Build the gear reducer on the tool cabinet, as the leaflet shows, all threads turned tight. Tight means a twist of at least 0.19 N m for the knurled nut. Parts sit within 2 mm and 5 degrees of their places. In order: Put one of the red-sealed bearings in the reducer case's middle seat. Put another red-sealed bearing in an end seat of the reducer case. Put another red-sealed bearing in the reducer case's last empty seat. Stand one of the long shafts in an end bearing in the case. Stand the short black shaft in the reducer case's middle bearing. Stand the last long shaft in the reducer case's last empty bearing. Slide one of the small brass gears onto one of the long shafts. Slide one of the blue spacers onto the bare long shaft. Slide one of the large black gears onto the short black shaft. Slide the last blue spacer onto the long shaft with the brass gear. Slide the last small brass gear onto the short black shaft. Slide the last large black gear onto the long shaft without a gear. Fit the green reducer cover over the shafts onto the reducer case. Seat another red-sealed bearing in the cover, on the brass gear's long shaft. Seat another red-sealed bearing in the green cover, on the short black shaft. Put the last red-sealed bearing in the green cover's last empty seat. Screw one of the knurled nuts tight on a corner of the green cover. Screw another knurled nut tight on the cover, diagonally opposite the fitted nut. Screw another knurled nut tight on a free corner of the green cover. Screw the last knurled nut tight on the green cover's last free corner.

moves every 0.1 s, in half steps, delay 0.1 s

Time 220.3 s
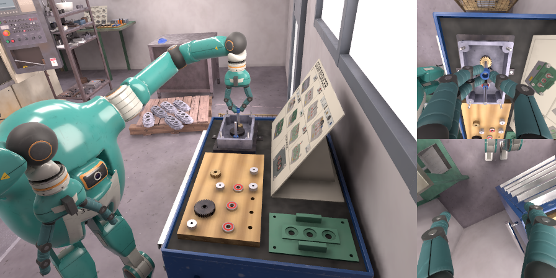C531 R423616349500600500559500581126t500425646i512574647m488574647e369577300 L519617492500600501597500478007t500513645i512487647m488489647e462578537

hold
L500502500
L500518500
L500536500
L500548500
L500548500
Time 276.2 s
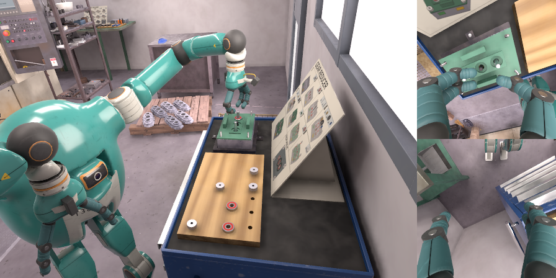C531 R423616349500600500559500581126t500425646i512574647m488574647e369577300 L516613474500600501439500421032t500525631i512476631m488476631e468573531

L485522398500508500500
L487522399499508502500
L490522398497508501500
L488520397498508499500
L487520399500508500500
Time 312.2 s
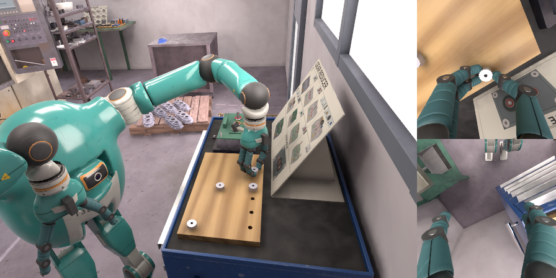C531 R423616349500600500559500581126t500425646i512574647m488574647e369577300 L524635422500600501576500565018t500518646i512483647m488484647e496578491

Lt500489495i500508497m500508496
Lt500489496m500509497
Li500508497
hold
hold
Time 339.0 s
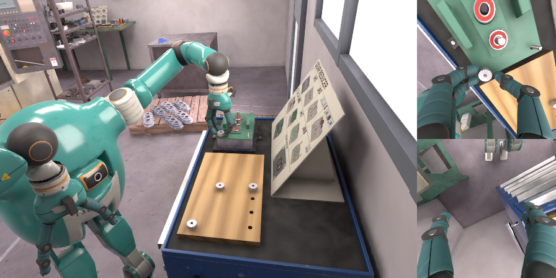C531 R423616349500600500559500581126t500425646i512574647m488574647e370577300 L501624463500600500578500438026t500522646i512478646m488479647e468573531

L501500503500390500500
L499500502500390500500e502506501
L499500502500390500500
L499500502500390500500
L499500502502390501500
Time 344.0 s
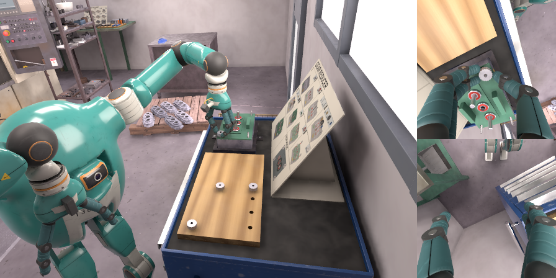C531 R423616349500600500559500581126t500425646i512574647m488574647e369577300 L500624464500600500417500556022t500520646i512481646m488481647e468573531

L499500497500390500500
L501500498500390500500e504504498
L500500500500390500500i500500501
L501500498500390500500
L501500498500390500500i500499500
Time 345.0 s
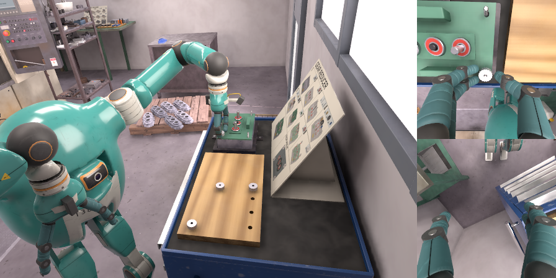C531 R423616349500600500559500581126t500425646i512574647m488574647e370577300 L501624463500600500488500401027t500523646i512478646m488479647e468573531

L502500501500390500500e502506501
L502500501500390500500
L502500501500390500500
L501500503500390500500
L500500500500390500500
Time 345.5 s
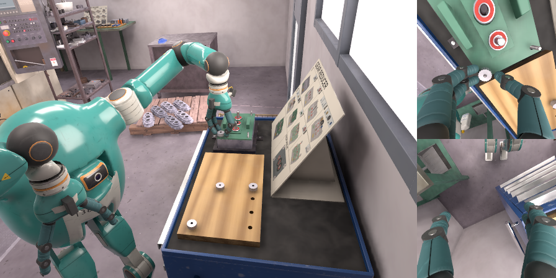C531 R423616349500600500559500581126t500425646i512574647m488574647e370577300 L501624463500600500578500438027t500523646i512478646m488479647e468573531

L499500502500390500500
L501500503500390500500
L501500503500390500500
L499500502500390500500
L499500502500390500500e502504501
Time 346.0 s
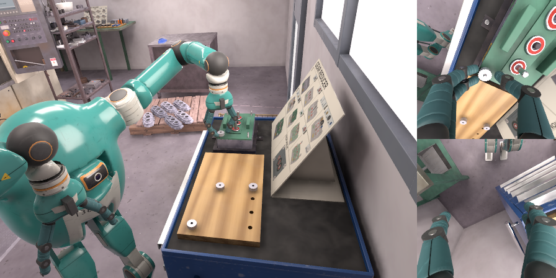C531 R423616349500600500559500581126t500425646i512574647m488574647e370577300 L501625464500600500594500535027t500523646i512478646m488479647e468573531

L499500502500394500500t500495500i500504500m500505500
L498500499500410500500t500494500i500505500m500506500
L498502499500432500500t500494500
L500500500500462500500t500494500i500505500
Lt500499499i500505500m500500499
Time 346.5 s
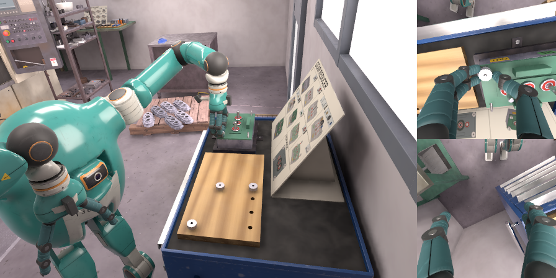C531 R423616349500600500559500581126t500425646i512574647m488574647e369577300 L501625464500600500534500594019t500518646i512482647m488483647e468573531

Lt500493497i500504499m500506498
Lt500487494i500509496m500511496
L500500500500504500500
L500498500500524500500
L500498500500550500500i500509497
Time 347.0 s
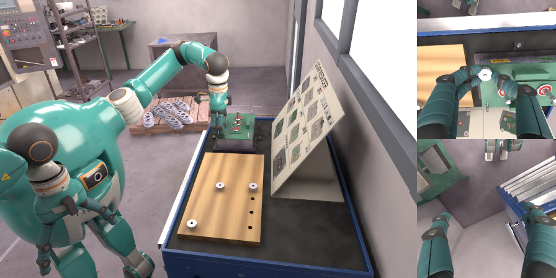C531 R423616349500600500559500581126t500425646i512574647m488574647e369577300 L501625464500600500529500596015t500516645i512483646m488485647e468573531

L500498500500576500500
L500498500500594500500t500487495m500510496
L501498498500604500500
L501498498500606500500t500486494i500511496m500511496
L500498500500606500500t500485494i500512496m500512496
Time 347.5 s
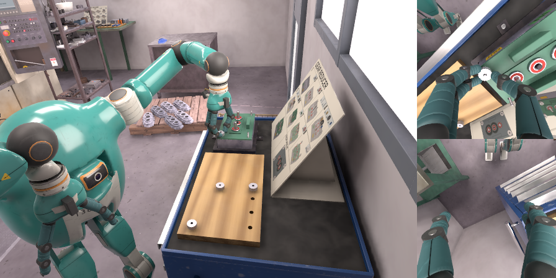C531 R423616349500600500559500581126t500425646i512574647m488574647e369577300 L501625464500600500585500553015t500516645i512483646m488485646e468573531

L500498500500606500500
L500498500500606500500t500484493i500513495m500513495
L500498500500606500500e504506500
L500498500500604500500
L500498500501606498500
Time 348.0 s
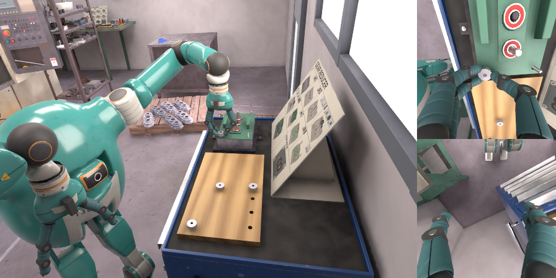C531 R423616349500600500559500581126t500425646i512574647m488574647e369577300 L501625463499600500591501458014t500516645i512483646m488485647e469573531

L499498502501606498500
L499498502500606500500
L499498502500606500500
L500498500500606500500
L502498501500604500500
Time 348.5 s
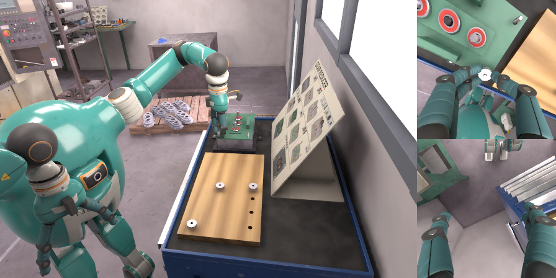C531 R423616349500600500559500581126t500425646i512574647m488574647e369577300 L501625463499600500515500401014t500516645i512484646m488485646e469573531

L501498503500602500500
L502498501498586499500
L502498501498564499500
L502498501500536500500
L503498499
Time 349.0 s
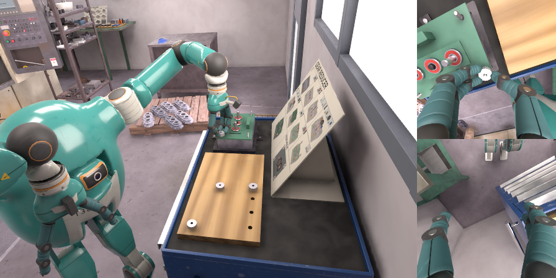C531 R423616349500600500559500581126t500425646i512574647m488574647e369577300 L500625463500600500438500422014t500516645i512483646m488486646e468573531

L503498499500502500500
hold
L503498499498502499500t500480491i500517493m500515494
L503498499498520499500t500468481i500527487m500525488
L503498499500544500500t500461473i500533482m500531483
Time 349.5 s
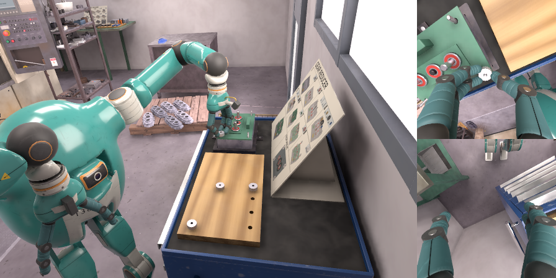C531 R423616349500600500559500581126t500425646i512574647m488574647e369577300 L500625463499600500432500426014t500516645i512484646m488486646e468573531

L503498499500568500500e504510500
L503498499500586500500t500461473i500533482m500530483
L503496499498594499500
L503496499498592499500
L501496498498578499500
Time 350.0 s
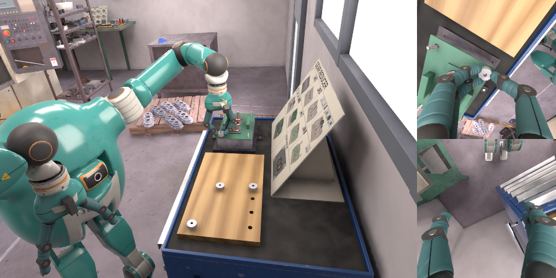C531 R423616349501600500559500581126t500425646i512574647m488574647e370577300 L500625464499600500402499481012t500515645i512484646m488487646e468574531

L501496498500558500500
L501496498500534500500
hold
hold
L501496498498524499500
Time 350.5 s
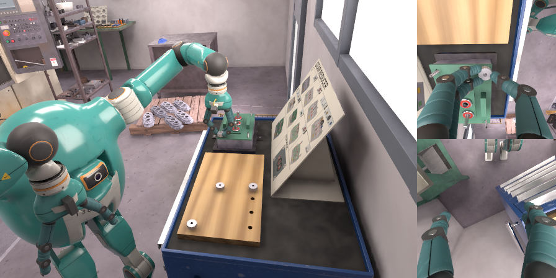C531 R423616349500600500559500581126t500425646i512574647m488574647e370577300 L500625464499600501403499525012t500515645i512484646m488488646e468574531

L501496498500544500500
L501496498500534500500
L499496497500516500500i500534481m500529484
hold
hold
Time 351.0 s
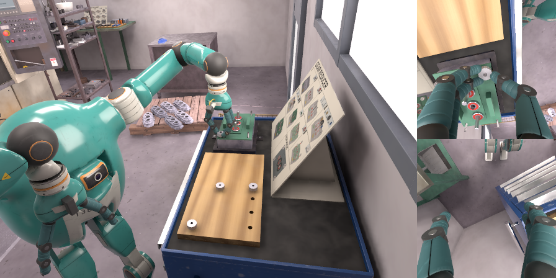C531 R423616349500600500559500581126t500425646i512574647m488574647e370577300 L500625464500600500410500544012t500515645i512483646m488488646e468574531

L499496497500498500500t500469482i500527487m500522489
L499496497500494500500t500489496i500510497m500508497
Lt500501500i500499500m500499500
Lt500502500i500498500m500498500
Lt500503500i500497500m500497500
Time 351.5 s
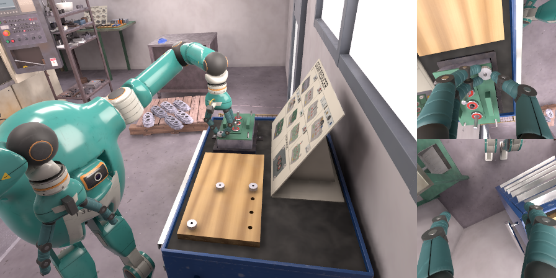C531 R423616349500600500559500581126t500425646i512574647m488574647e370577300 L500625464500600500409500541015t500517645i512483647m488486647e468574531

Lt500503499i500496499m500497499
Lt500504500i500496500m500494500
Li500498500m500493499
L500498500m500495500
L499482497500498500500m500498500
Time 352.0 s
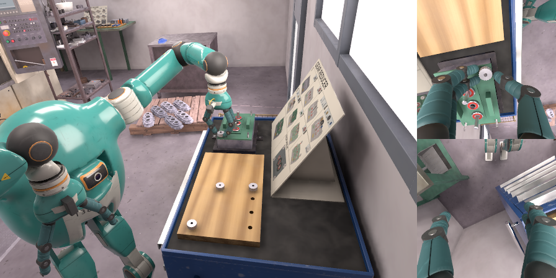C531 R423616349500600500559500581126t500425646i512574647m488574647e370577300 L500624464500600500409500542025t500522645i512478646m488480646e468574531

L500468488500492500500
L499474457500472500500
L497492424500450500500
L495506404500440500500
L496512400500436500500
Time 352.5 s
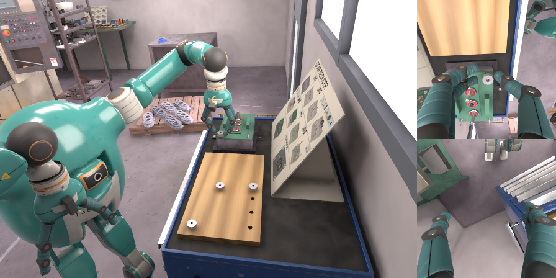C531 R423616349500600500559500581126t500425646i512574647m488574647e370577300 L500620455500600500403500523027t500522645i512478646m488478646e475572525

L494514399500434500500e557490420
L496514400498434499500t500501500e550490416
L496514400498434499500e543490411
L495516401500436500500
L495514404498438499500
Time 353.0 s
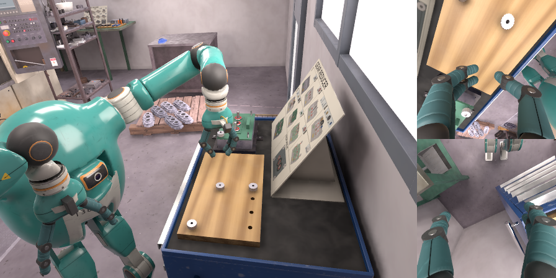C531 R423616349500600500559500581126t500425646i512574647m488574647e370577300 L498623427500600501407500463028t500523645i512478646m488478646e490570502

L495512411498442499500
L497510431500454500500
L499506454500468500500
L500502478498484499500
L499500494
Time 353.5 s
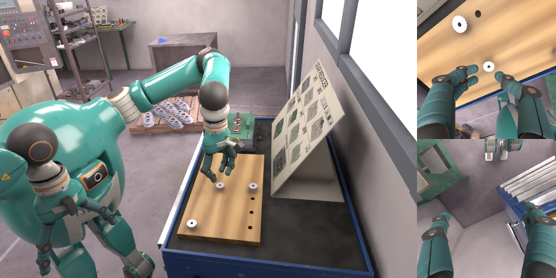C531 R423616349500600500559500581126t500425646i512574647m488574647e370577300 L497627406500600501433501426028t500523645i512478646m488478646e496570481

hold
hold
hold
hold
hold
L500520500
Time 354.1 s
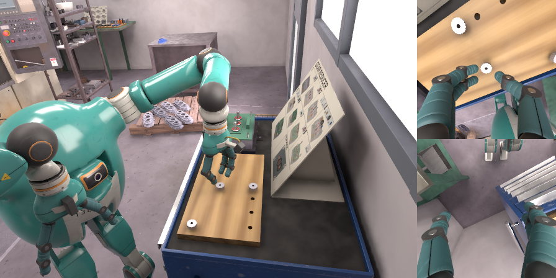C531 R423616349500600500559500581126t500425646i512574647m488574647e370577300 L497627406500600500435500424028t500523645i512478646m488478646e496570481

L499538497
L499540497
L498530499
L500518500
L500506500
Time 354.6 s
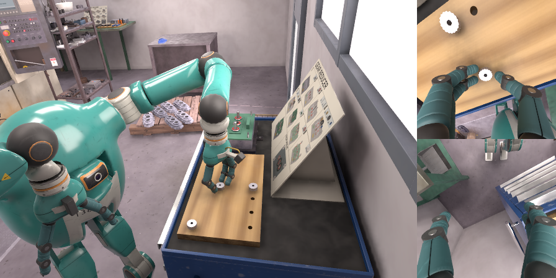C531 R423616349500600500559500581126t500425646i512574647m488574647e370577300 L497635405500600501435500424028t500523645i512478646m488478646e497573480

hold
Lt500496500i500504500m500504500
Li500505500
Lt500495500m500504500
Lt500495500i500505500m500504500
Lt500496500i500505500m500504500
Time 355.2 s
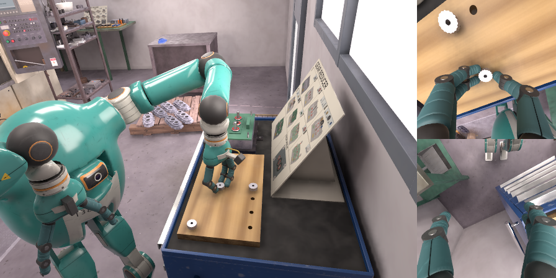C531 R423616349500600500559500581126t500425646i512574647m488574647e370577300 L497635405500600500435500424020t500519645i512482646m488481646e497573481

Lt500501500i500505500m500501500
Lt500496498i500503499m500503499
Lt500490496i500506497m500507497
Lt500484494i500508496m500510497
Lt500486495i500509496m500509497
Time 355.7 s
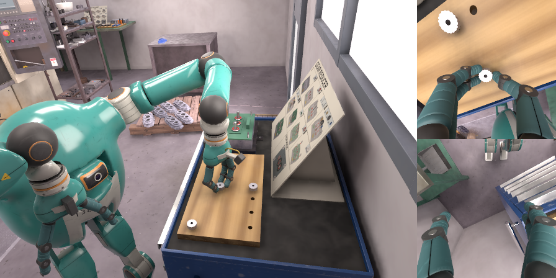C531 R423616349500600500559500581126t500425646i512574647m488574647e370577300 L497635405500600500435500424016t500517645i512484646m488483646e497573481

Li500510496m500510497
Li500511496
hold
L500496500500498500500
L503478507500492500500e496484507
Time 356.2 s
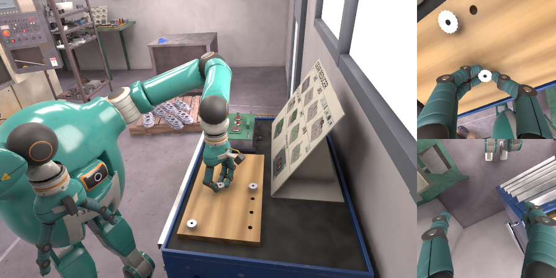C531 R423616349500600500559500581126t500425646i512574647m488574647e370577300 L497635405500600500435500424015t500516645i512484646m488483646e497573481

L506460516500480500500
L514458538500452500500
L521466559500424500500
L526476570500412500500
L527482572500408500500
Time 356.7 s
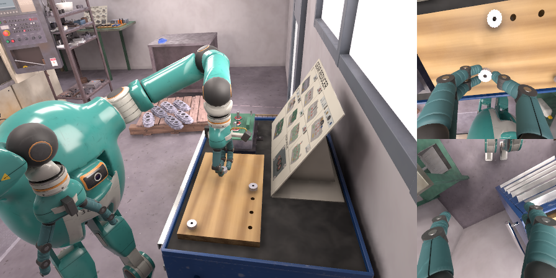C531 R423616349500600500559500581126t500425646i512574647m488574647e370577300 L501626415500600500472500404015t500516645i512484646m488483646e494569488

L525484571500408500500e474492562
L526484570500408500500
L526484570502408501500
L528486571502406501500
L528486571500406500500
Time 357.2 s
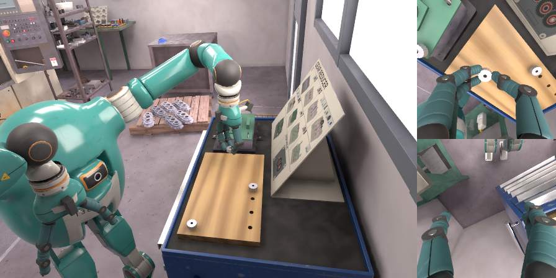C531 R423616349500600500559500581126t500425646i512574647m488574647e369577300 L508621434500600500555500417015t500516645i512484646m488483646e488569505

L527486572500408500500
L525484571502408501500
L526484570502408501500
L529484569500408500500
L528484571501408498500
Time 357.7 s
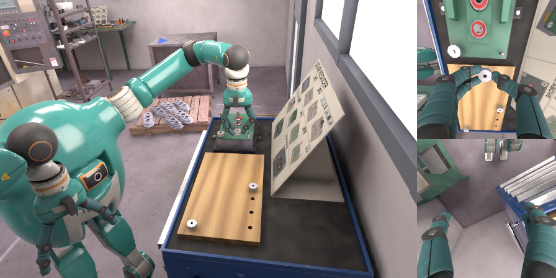C531 R423616349500600500559500581126t500425646i512574647m488574647e369577300 L516617454499600500599501489015t500516645i512484646m488483646e480571518

L526484570501406498500
L526486570502406501500
L528486571502408501500
L528484571500408500500
L525484571500408500500
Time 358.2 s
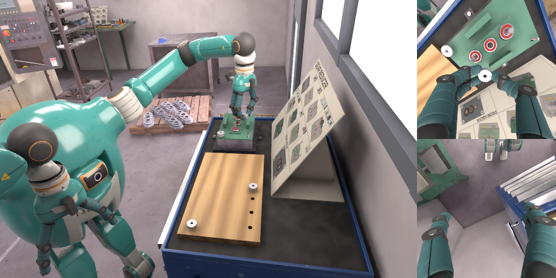C531 R423616349500600500559500581126t500425646i512574647m488574647e369577300 L523613473500600500572500569015t500516645i512484646m488483646e474573526

L525484571500408500500
L528486571500408500500
L529490569502408501500e491508511
L528500568503410499500e493510510
L524512563501418498500
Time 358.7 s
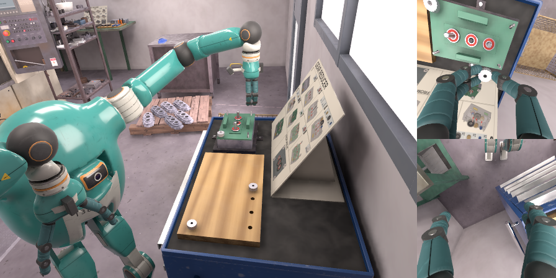C531 R423616349500600500559500581126t500425646i512574647m488574647e369577300 L531610493499600500494500600015t500516645i512484646m488483646e470574530

L517528544500442500500
L509536523500468500500
L503524507500488500500
hold
hold
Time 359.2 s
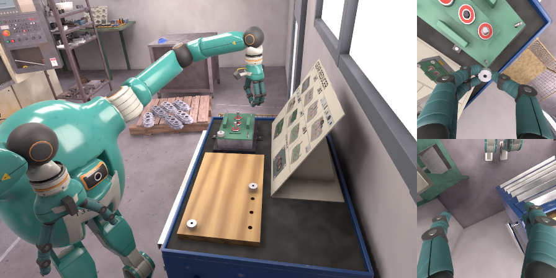C531 R423616349500600500559500581126t500425646i512574647m488574647e369577300 L534616501500600500457500590015t500516645i512484646m488483646e468575532

hold
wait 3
L491514496
L481526492
L485528497
L496522500
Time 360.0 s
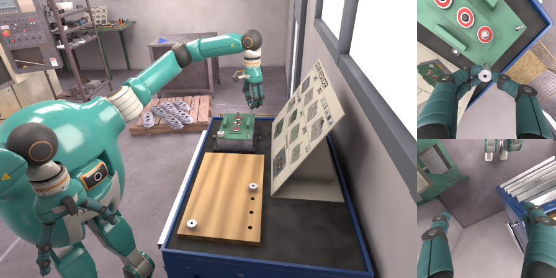C531 R423616349500600500559500581126t500425646i512574647m488574647e369577300 L532619500500600500458500591015t500516645i512484646m488483646e466576533

L500512500
hold
hold
L500506500
L500512500
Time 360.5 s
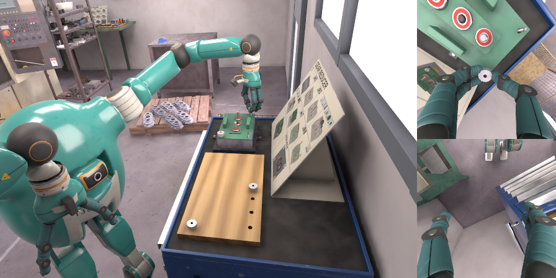C531 R423616349500600500559500581126t500425646i512574647m488574647e369577300 L531622500500600500458500591015t500516645i512484646m488483646e466576534

L500512500
L500510500
L500506500
L500502500
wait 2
L502502501503522499500t500485494i500512495m500512495
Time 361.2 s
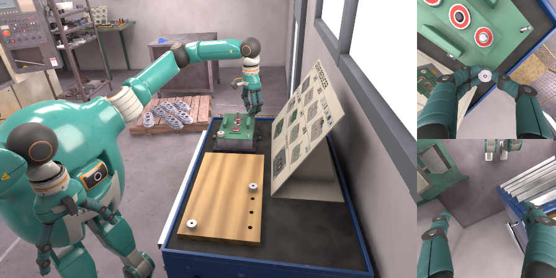C531 R423616349500600500559500581126t500425646i512574647m488574647e369577300 L531624500500600500458500591015t500516645i512484646m488484646e465576534

L502500501501550498500
L503500499500576500500i500513495
L504500500500594500500
L503500499500602500500
L503500499500604500500e503506499
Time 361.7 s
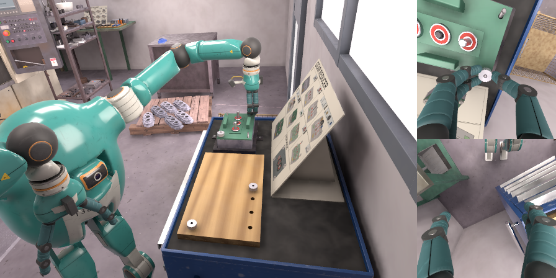C531 R423616349500600500559500581126t500425646i512574647m488574647e369577300 L532624500500600500509500600015t500516645i512485646m488484646e465576534

L503500499500604500500
L503500499500604500500
L503500499501604498500
L501500498501604498500
L501500498500604500500
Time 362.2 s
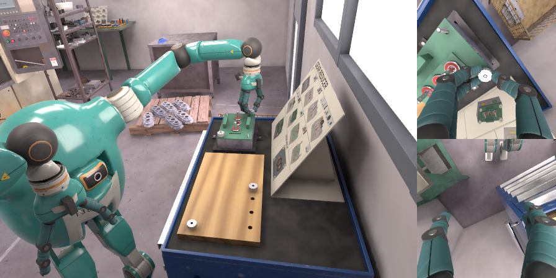C531 R423616349500600500559500581126t500425646i512574647m488574647e369577300 L532624500500600501587500549015t500516645i512484646m488484646e466576534

L501500498500604500500
L501500498500604500500e503506499
L501500498500606500500
L501500498500606500500
L498500499500604500500
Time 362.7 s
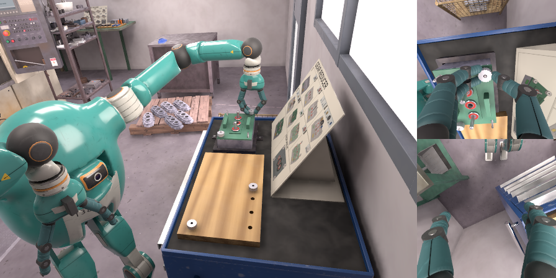C531 R423616349500600500559500581126t500425646i512574647m488574647e370577300 L532624499500600501590501456015t500516645i512485646m488484646e466577534

L498500499500604500500
L500500500500604500500
L500500500500604500500e502506501
L498500499498604499500
L499500502498604499500
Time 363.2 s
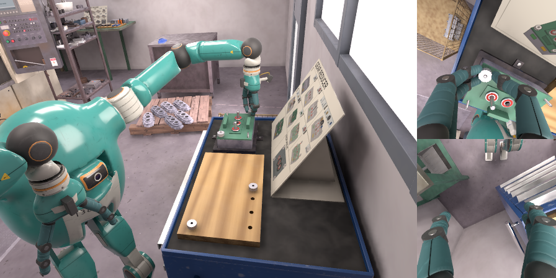C531 R423616349500600500559500581126t500425646i512574647m488574647e370577300 L532624499500600501514501401015t500516645i512485646m488484646e466577534

L499500502500604500500
L499500502500604500500
L499500502500604500500
L499500502500604500500e502506501
L499500502500604500500
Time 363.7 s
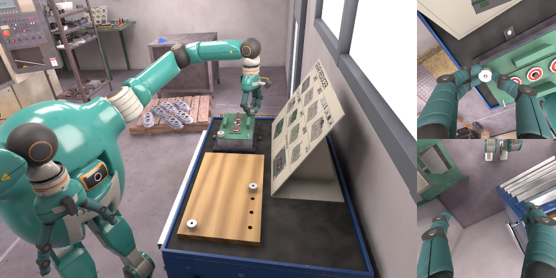C531 R423616349500600500559500581126t500425646i512574647m488574647e370577300 L531624499500600500426500432015t500517645i512485646m488484646e466577534

L501500503500604500500
L501500503500602500500t500488495i500509497m500508497
L502500501500586500500t500496498i500503499m500503499
L502500501500560500500t500501500i500499500m500499500
L500500500500510500500t500502500i500498500m500498500
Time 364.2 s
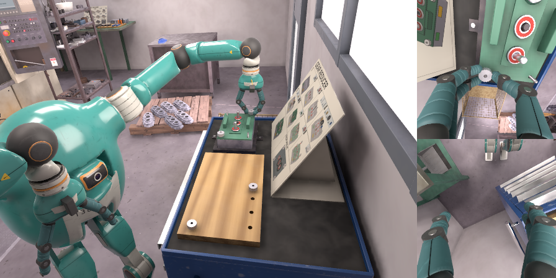C531 R423616349500600500559500581126t500425646i512574647m488574647e369577300 L531624500500600501401500517015t500517645i512485646m488484646e466577534

L500500500500460500500t500503500i500497500m500496500
L500500500500422500500i500497500e502506501
L501500498500400500500t500502500
L501500498500392500500i500498500m500499500
L501502498500390500500t500501500
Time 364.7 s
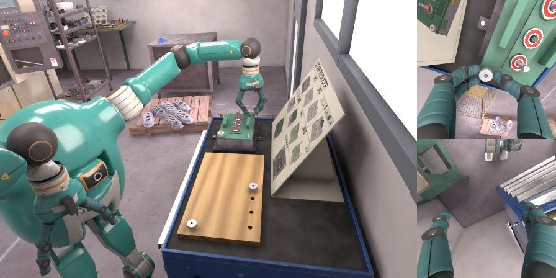C531 R423616349501600500559500581126t500425646i512574647m488574647e369577300 L531624500500600500403500477023t500521645i512481646m488480646e466578534

L501500498500390500500t500501500i500498500m500499501
L501500498500390500500
L501500498500390500500t500501500e503504499
L501500498500390500500
L503498499500390500500
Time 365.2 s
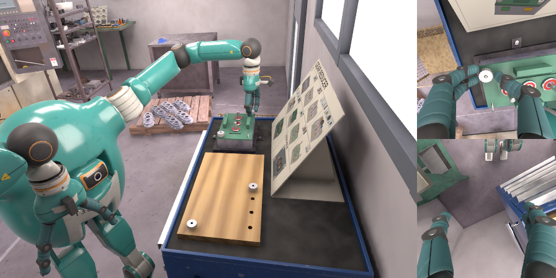C531 R423616349500600500559500581126t500425646i512574647m488574647e369577300 L532625499500600501469501405026t500522645i512479646m488479647e466577534

L502500501500390500500
L502500501500390500500
L502500501500390500500
L502500501500390500500e503504499
L502500501500390500500
